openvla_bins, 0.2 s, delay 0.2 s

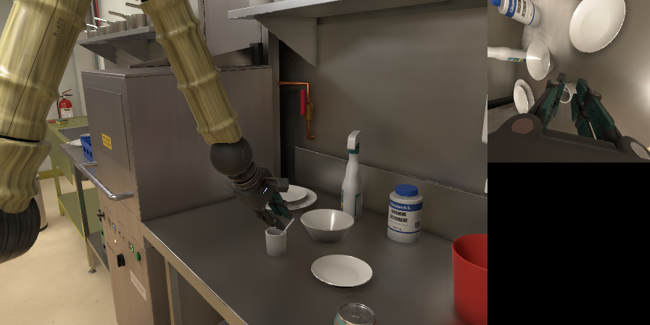R 80 130 963, 46 63 63, -54 76 -37, 21. Camera 1425, -4 -96 -27

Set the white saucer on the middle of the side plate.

143 149 103 138 135 119 48
